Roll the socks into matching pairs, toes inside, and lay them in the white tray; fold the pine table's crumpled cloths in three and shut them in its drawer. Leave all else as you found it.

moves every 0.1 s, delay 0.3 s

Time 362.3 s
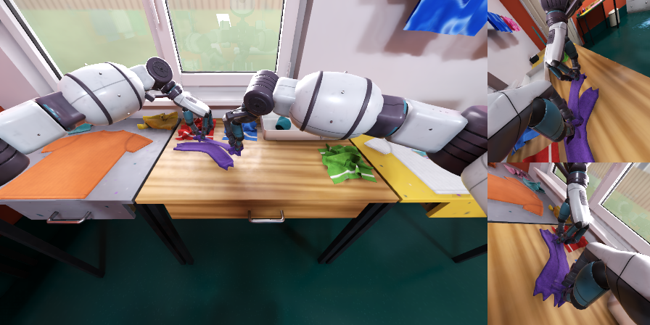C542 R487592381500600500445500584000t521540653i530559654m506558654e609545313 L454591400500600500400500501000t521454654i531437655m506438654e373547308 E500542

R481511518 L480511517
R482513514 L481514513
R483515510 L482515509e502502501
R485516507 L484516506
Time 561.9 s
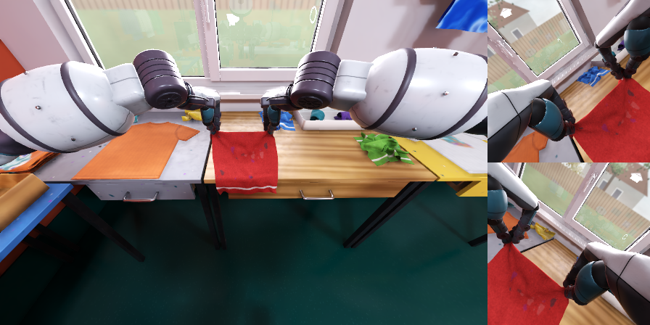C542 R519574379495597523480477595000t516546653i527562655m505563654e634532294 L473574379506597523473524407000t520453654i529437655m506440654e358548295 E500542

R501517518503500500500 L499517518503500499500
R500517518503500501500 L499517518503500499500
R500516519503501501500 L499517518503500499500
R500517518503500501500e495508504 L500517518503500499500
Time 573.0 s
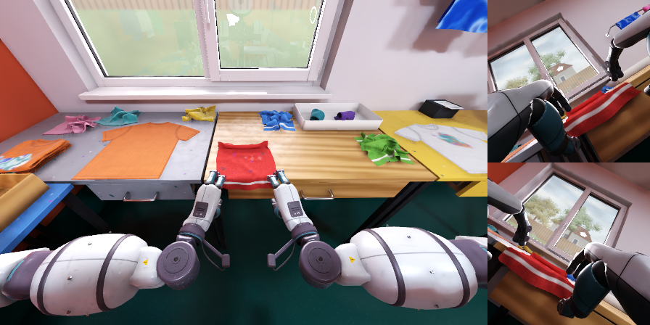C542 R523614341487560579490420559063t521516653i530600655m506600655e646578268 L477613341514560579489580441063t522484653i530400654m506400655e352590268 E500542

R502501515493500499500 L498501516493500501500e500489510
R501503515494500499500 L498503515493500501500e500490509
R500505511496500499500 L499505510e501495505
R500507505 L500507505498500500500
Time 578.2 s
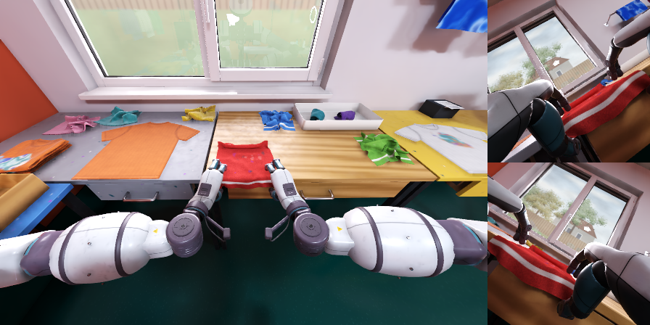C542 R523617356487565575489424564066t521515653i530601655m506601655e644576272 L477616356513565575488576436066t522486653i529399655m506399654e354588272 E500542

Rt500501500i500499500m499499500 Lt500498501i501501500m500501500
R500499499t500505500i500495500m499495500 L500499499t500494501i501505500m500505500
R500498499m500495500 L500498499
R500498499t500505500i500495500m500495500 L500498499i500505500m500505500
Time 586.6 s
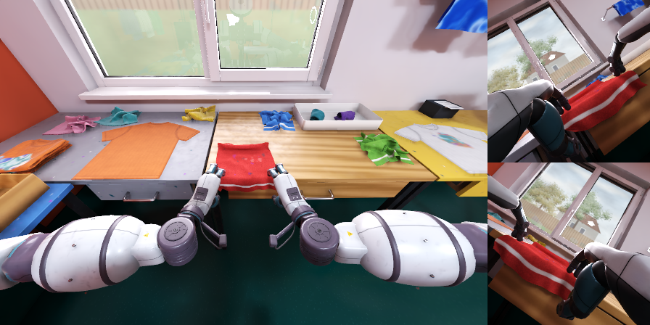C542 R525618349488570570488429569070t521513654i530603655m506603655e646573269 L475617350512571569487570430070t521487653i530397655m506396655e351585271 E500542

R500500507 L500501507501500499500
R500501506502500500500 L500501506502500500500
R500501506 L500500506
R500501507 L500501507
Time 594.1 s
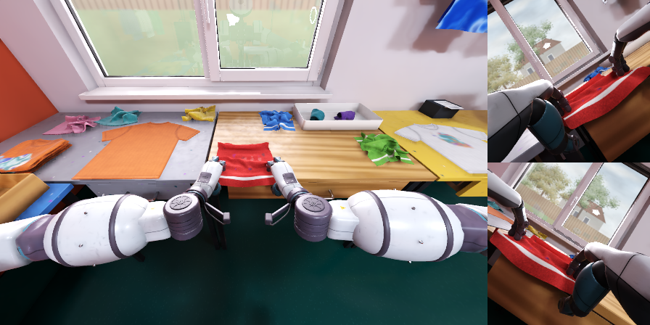C542 R525616357492582557490443581056t522521653i530596654m506598655e643569277 L476616358508582557489558419055t521479653i530404655m506404654e355582279 E500542

R499496503487501498500t500507499i500495499m500496499 L500496503488499501500t500495500i500504500m500502500
R499498503488501498500t500511498i500492499m500494499 L500498503488499501500t501491498i500507499m500504499
R499500503492501499500i500492499m500494499 L501500502492499501500t501489498i500508499m500505499
Rt500507499i500493499m500494500
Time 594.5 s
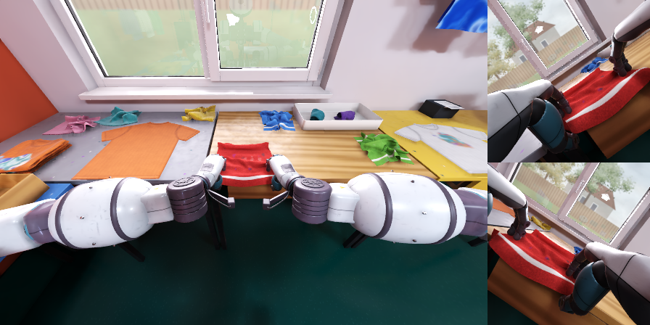C542 R524614357495591542490458590049t522525653i530592655m506596655e642563281 L476614359505590543491543410048t521476653i530407655m506407654e357578284 E500542

Rm500495500 L500503501t500491499i500507499m500504500
Rt500501500i500496500 L499503501499500500500t500493499
Rt500499500i500498500 Lt500495499i500505499
Lt500497500i500503500
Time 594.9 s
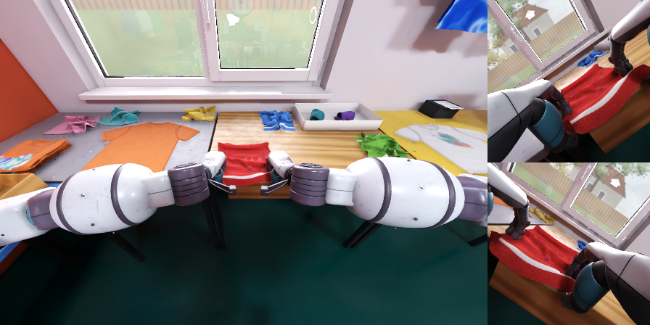C542 R524613358497594534491465593036t522534652i530587654m506592654e641562283 L476613359503594535491535407040t522470652i530410654m506410654e359577287 E500542

Rt500498500i500499500 Lt500498500i500502500m500501500
Rm500498500 Lt500499500i500501500
R500502500501500500500t500498500i500500501 L500502501501500500500t500499500
R500500499504500501500 L500500500504500500500
R500496499509499501500t500498501i500501500m500499500 L500496498509501499500t499500500
R500492498513498501500t500499501e505505492 L500493496513501499500i500499500e495505490
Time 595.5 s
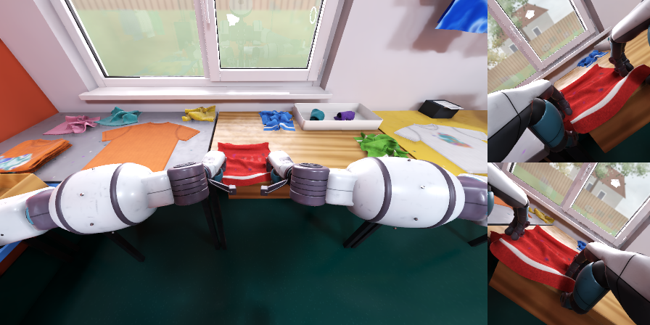C542 R524613358497594535491465593036t522531652i530586654m506590654e641562283 L476612359503594535491535407038t522471653i530413654m506411654e359577286 E500542

R500491495515498502500t500496501i500504500m500502501 L501492494516501499500t500503500i500497501m500498501e494507489
R500493493517499502500 L502493492517502499500t500503500e495510487
R500497494512500502500t500497500m500501500 L501497494512502499500
R500499497506500501500 Lt500501500i500499500
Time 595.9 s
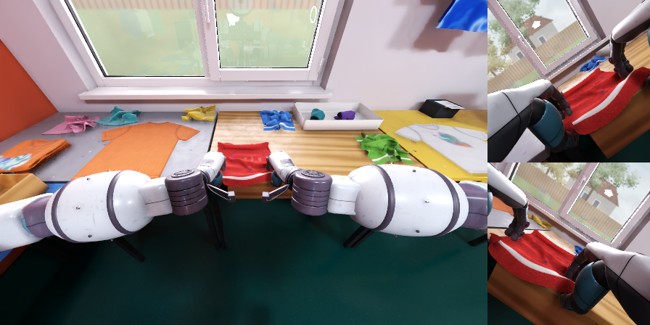C542 R524611357495588547490452587038t521529653i530587654m506589654e643564279 L476610358505588547491547412040t521472653i530413654m506412654e357579283 E500542

L500500500
hold
hold
hold
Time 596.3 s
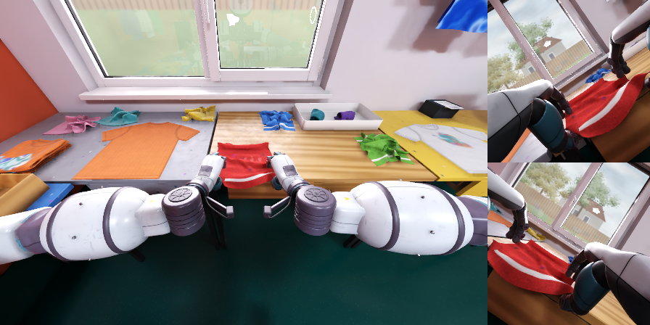C542 R524609356493580559491440580043t521526653i530590655m506590654e644567276 L477608356507581559490559420044t521475653i530410655m505410655e355581280 E500542

hold
R500499497505500501500t500504500i500497500m500498500 L499502498504501500500t500502500i500498500m500497500
R501499494510499501500t500506500i500494500m500495500 L498505495508501499500t500505500i500494500m500494500
R501500492512499501500 L497507494510501499500t500507500i500493500m500492500
R500499493511499501500t500505500i500494500m500495500 L498506496509501499500
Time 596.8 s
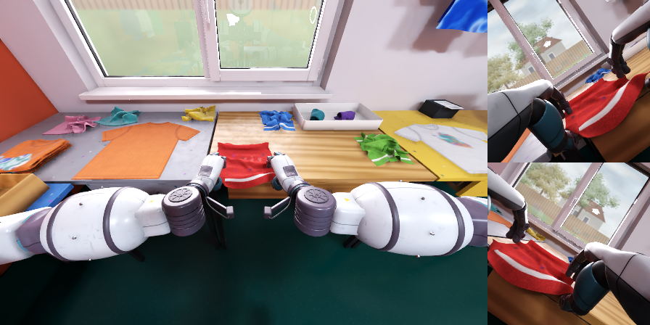C542 R524609356492579561491438578043t521527653i530589655m506590654e644568276 L477609356508580560489561421045t521475653i530409655m505409655e355582279 E500542

R500501494509499501500t500504500i500494500m500495500 L499507499508501499500
R501502495507499501500t500504500i500494500m500495500 L500507500507501499500i500499500
R501502496506499501500t500504500i500494500m500495500e501504496 L500507499506501499500
R500502496505499501500t500504500i500494500m500495500e501503497 L500507499505501499500
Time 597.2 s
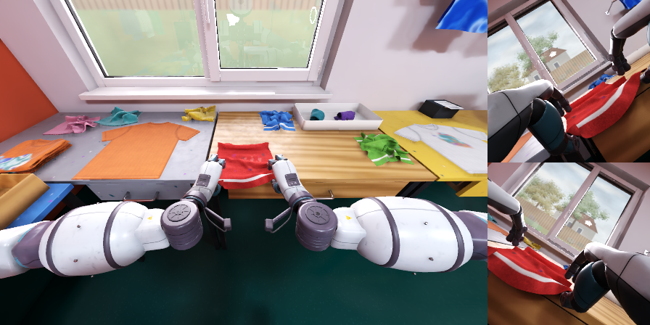C542 R524608353490568572491427568029t521533653i529582655m506583654e645573272 L476611355510571570490570430059t521481653i530403655m505402655e354586274 E500542

R500502496504499501500t500504500i500494500m500495500e500503497 L501507500504501499500
R500503497503499501500t500505500i500494500m500495500 L501505500503501500500
R500503497t500505500i500494500m500495500 L502504500502501500500
R500503497t500505500i500494500m500495500 L502503501
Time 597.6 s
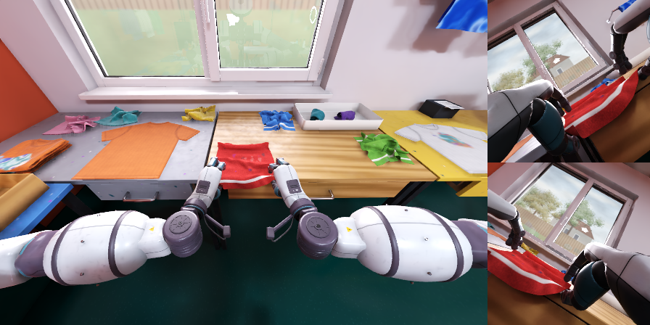C542 R524608352488563577491422562017t522538653i529574655m506577654e646574270 L476613355512565575490576435060t521482653i530402655m505401655e353589272 E500542

R500503497t500505500i500493500m500495500 L503502502500501500500
R501503498500499500500t500505500i500493499m500495500 L504502502
R501503498t500505500i500493499m500495500 L504501501500501500500e502498504
R501503499t500505500m500495500 L504501501
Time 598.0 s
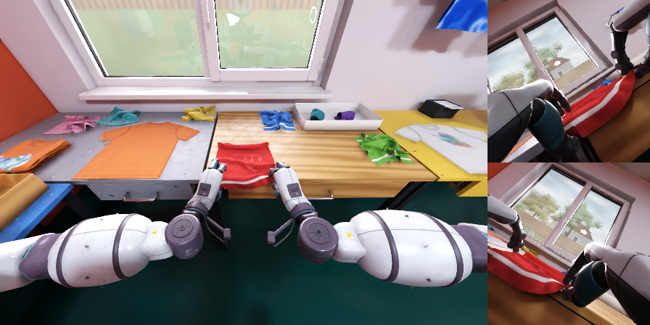C542 R524609351488562578491421561005t522544653i529567655m506571654e646575269 L477614355513564576489577437060t521482653i530402655m505401655e354590271 E500542

R500502499t500507499m500495500 L504501501
Rt500503499i500497499m500495500 L504502501
Rt500506498i500495498m500499499 L503500501
Rt500510497i500492497m500499499 L503500500
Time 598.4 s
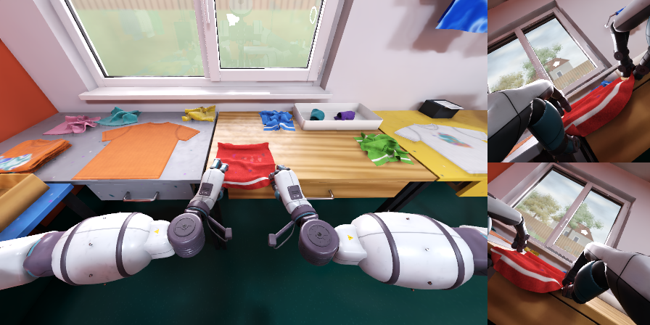C542 R524611350487562578490421561000t522546654i530565655m506565655e646576268 L479615356513564576488577437060t521482653i530402655m505401655e355590273 E500542

Rt501513497i499490497m500499499 L503500500
Rt501513496 L502500500
hold
Ri500489496
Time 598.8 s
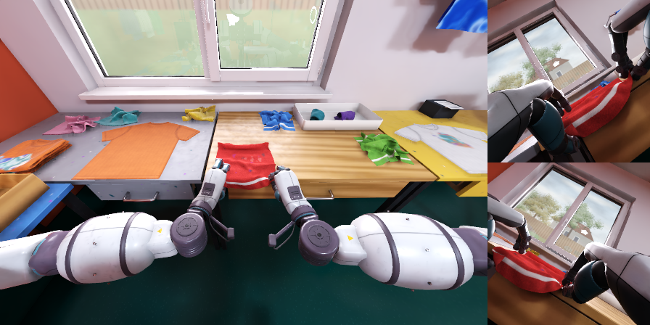C542 R524611350487562578490421561000t521547654i530565655m506562654e646576268 L480615356513564576488577437060t521482653i530402655m505401655e356591274 E500542

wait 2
Rt501513496
R500499500 L500500501
R500496500 L500500503
R500493500 L500499504
R500493500
R500493499 L500496501
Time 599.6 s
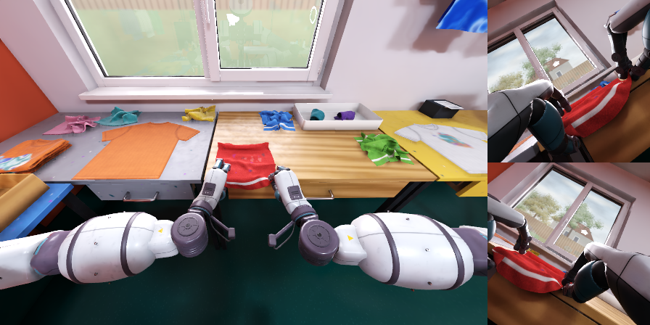C542 R524610350487562578490421561000t521548654i531564655m506562654e646575268 L481615356513564575488577437060t521482653i530402655m505401655e356591274 E500542

R500493499 L500494500
R500492499 L500491499
R500493498 L500489498
R500494498 L499487498e497492503
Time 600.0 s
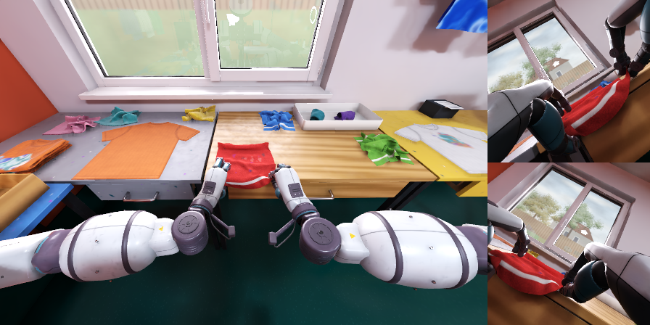C542 R524607350487562578490421561000t521548654i531564655m506562654e647574268 L481614357513564575488577437060t521482653i530402655m505401655e356590274 E500542

R500495498 L499488498
R500495499 L500490499
R500495499e502494502 L501491499
R500496499 L500490499
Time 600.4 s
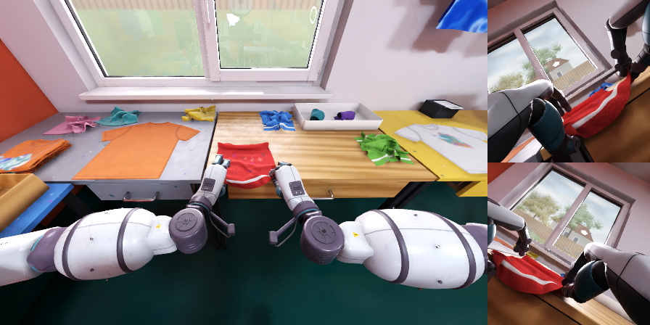C542 R524605349487562578490421561000t521548654i531564655m506562654e647574268 L480609357513564576488577437060t521482653i530402655m505401655e355588275 E500542

R500496499 L500490498
L500493498
hold
hold
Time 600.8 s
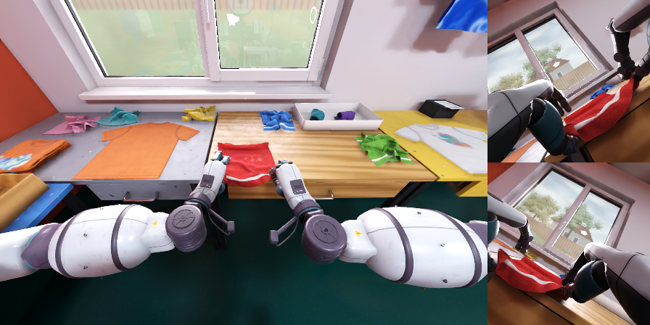C542 R524603349487562578490421561000t521548654i531564655m506562654e647572268 L480605356513564575488577437060t521482653i530402655m505401655e355587275 E500542

R500500500
hold
Lt500496500i500504500m500504500
L501501499t500495500i500505500m500506500
L501502499t500495500i500505500
L501503498t500496500i500506500m500506500
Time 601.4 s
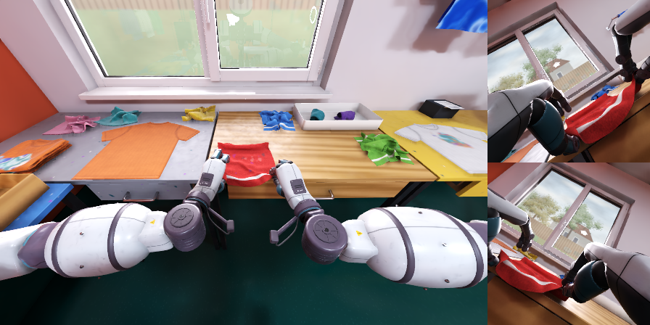C542 R524602348487562578490421561000t521548654i531564655m506562654e647572268 L480604356513564575488577437060t521482653i530402655m505401655e355587276 E500542

L500503498t500496500i500506500m500506500
L500502498t500496500i500506500m500506500
L501502498t500496500i500506500m500506500
L501502498t500496500i500506500m500506500
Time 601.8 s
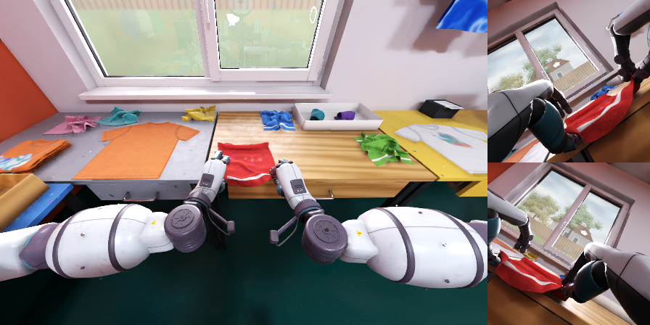C542 R524602348487562578490421561000t521548654i531564655m506562654e647572268 L481605355513564575488577437048t521477653i530408655m505408655e355587275 E500542

L501502498t500496500i500506500m500506500
L500502499t500496500i500506500m500506500
L500502498t500495500i500506500m500506500
L500502498t500495500i500506500m500506500
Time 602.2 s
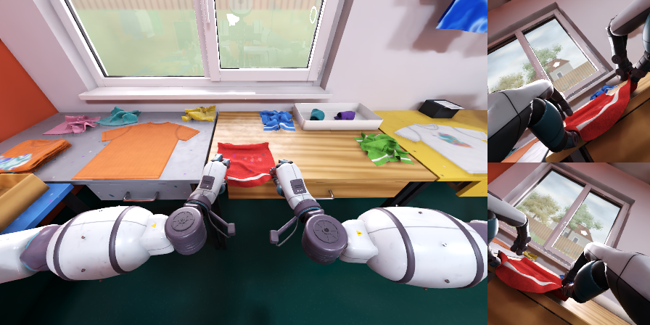C542 R524602348487562578490421561000t521548654i531564655m506562654e647572268 L481606354513564575488577437034t521472653i530417655m506417655e356588275 E500542

L500502498t500495500i500506500m500506500
L500502499t500495500i500507500m500506500
L500502498t500495500i500507500m500506500
L500503498t500495500i500507500m500506500
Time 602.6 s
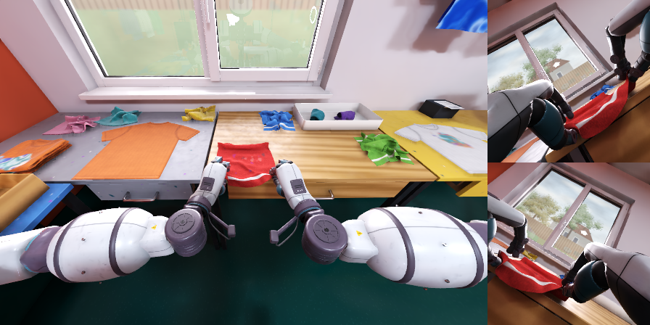C542 R524602348487562578490421561000t521548654i531564655m506562654e647572268 L481606353513564576488577437022t522466653i530425655m506424655e356589275 E500542

L500503498t500495500i500507499m500506499e499498500
L500503498t500494500i500507499m500507499e499498500
L500502497t500494500i500506499m500506500e499500499
L500503497t499494500m500505500e499502499
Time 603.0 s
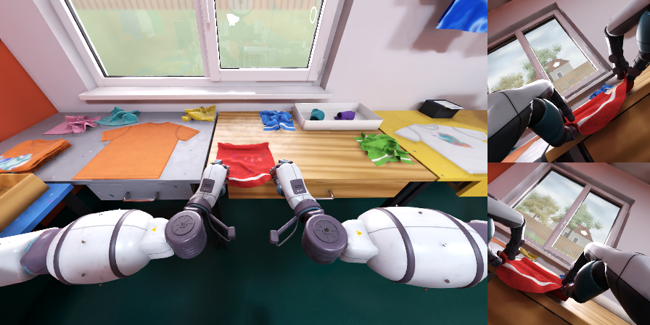C542 R524602349487562578490421561000t521548654i531564655m506562654e647572268 L481608353513564575488577437008t522460653i530433655m506432655e355589274 E500542

L500502498t499493499
Lt500495499
L500501500t500491497i499506498m501504498
Lt500488496i499508497
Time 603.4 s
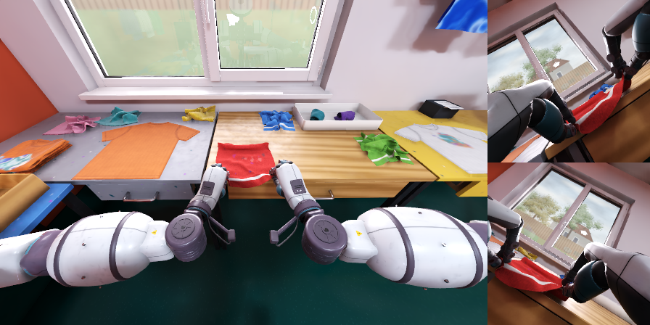C542 R524602348487562578490421561000t521548654i531564655m506562654e647572268 L481609352513564576488577437000t522457654i530437655m505438655e355589274 E500542

Lt501486496i499509497m501505498
hold
hold
Lm500505497
hold
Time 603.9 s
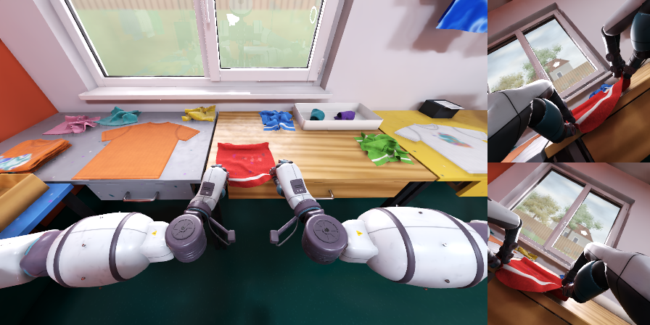C542 R524602348487562578490421561000t521548654i531564655m506562654e647572268 L481609351513564575488577437000t522457654i530437655m506438655e355589274 E500542

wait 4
R500499501 L499496500
R499497502499499499500 L498491500499500500500
R498495503498499499500 L497486501
R498492504497500499500 L496482502498500500500
R498489506495500500500 L496478503496500500500e495483506
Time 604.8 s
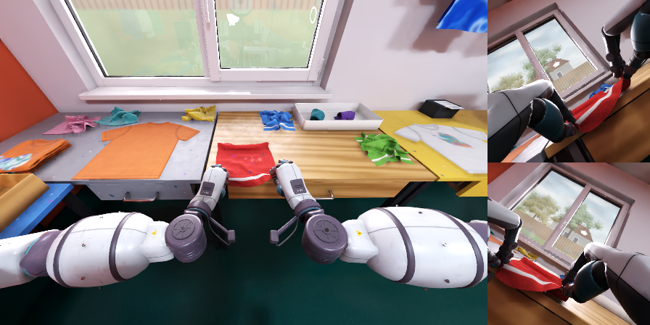C542 R524602349487562578490421561000t521548654i531564655m506562654e647571269 L481608351513564575488577437000t522456654i530437655m505439655e355588274 E500542

R498486507494500499500 L496476504495500501500e496480509
R497484509492500499500 L497475506493500501500e497479511
R497481510490500499500 L497475508491500501500e498478512
R497479511490500498500 L497476509491500501500e501476513
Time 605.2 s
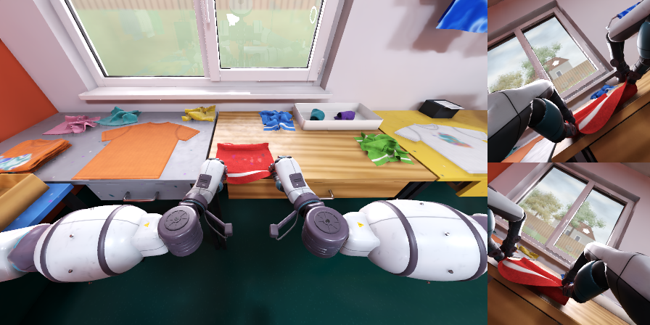C542 R523599351487566574489425565000t521548654i531564655m506562654e647568271 L479600352513567573488574434000t522456654i530437655m505439655e353582276 E500542

R497480510490500498500 L498479508491500502500
R497484508491500498500 L499484507491500502500
R498488506493500499500 L500488505493500501500
R499493503 L500493503
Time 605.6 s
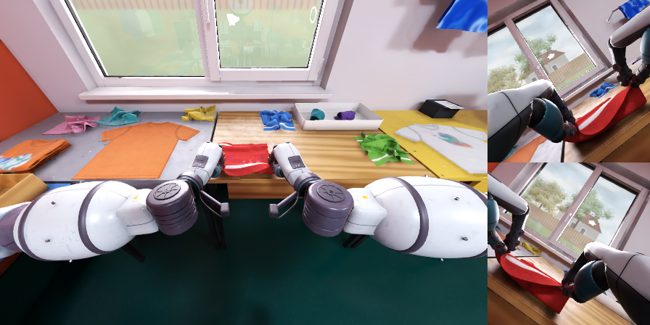C542 R522591355489576565487435574000t521548654i531564655m506562654e646560276 L478591355512576564486565425000t522456654i530437655m505439655e353573281 E500542

hold
hold
hold
hold
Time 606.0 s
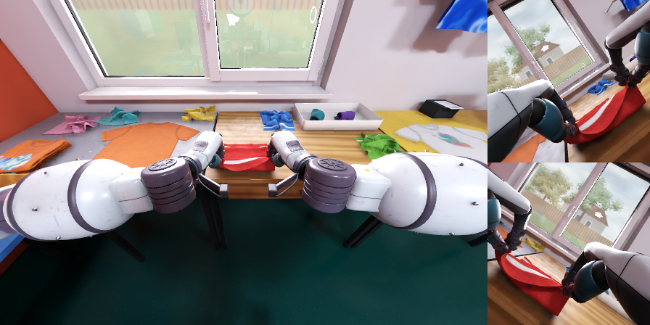C542 R522587356490581558486441580000t521548654i531564655m506562654e645556278 L478587357511581558485559420000t522456654i530437655m505439655e353570283 E500542

R500495503498500499500 L499496502498500500500
R500489506497500499500 L498490505497500501500
R500481508495500499500e498482507 L498483508495500501500
R500477509494500499500e498477508 L498480509494500501500
